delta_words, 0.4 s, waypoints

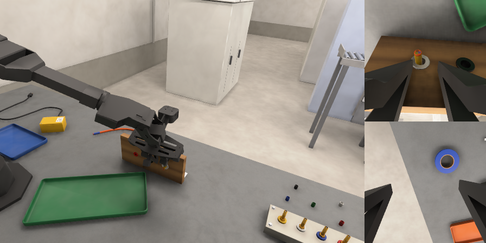R 583 335 79, -2 100 -4, -77 1 64, 66. L -31 455 531, 17 91 38, -91 -1 42, 25. Camera 532, 4 51 86, 100 -7 0

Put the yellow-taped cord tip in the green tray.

R right 0 tipaway 0 L right 3 down 12 tipaway 0 open 3
